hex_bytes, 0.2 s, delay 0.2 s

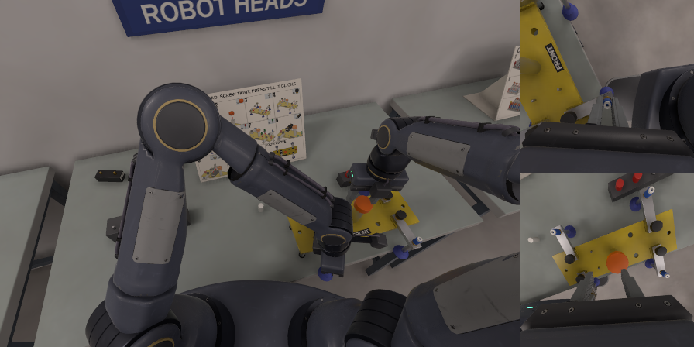R 259 530 307, 0 100 0, 100 0 -2, 50. L 188 624 176, 24 97 -6, -24 0 -97, 15. Base. Head 1 54. Camera 1596, 0 81 59, 100 0 0

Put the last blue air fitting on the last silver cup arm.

8008008008008008008B67F580483F800800800FFF800800800800800
